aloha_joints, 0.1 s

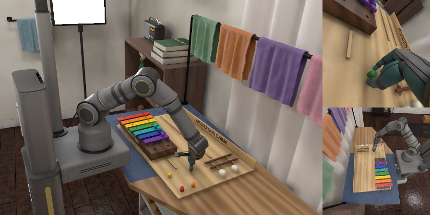R joints 49 48 8 98 44 48 -130, 424 -188 28, 0 0 -100, 59 81 0, 14, tips 13 21 104, 13 58 106, 6 36 62. Torso joints 580. Base. Camera -250 -1035 838, 46 77 -44, 87 -49 4
[0.847, 0.835, 0.137, 1.711, 0.760, 0.843, -2.274, 0.17, 0.013, 0.021, 0.104, 0.013, 0.058, 0.106, 0.006, 0.036, 0.062, 0.580, 0.000, 0.000, 0.000]

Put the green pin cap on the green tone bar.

[0.846, 0.835, 0.137, 1.711, 0.760, 0.843, -2.274, 0.11, 0.013, 0.025, 0.104, 0.013, 0.053, 0.106, 0.006, 0.037, 0.062, 0.580, 0.000, 0.000, 0.000]
